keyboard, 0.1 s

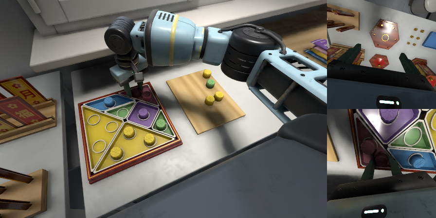R -107 413 375, 0 100 0, -74 0 -67, 40. L -618 148 -51, 0 100 0, -92 0 -39, 110. Base. Head -23 55. Camera 456, 0 82 57, 100 0 0

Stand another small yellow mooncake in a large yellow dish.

R> d8 r10 s1 q2 z7
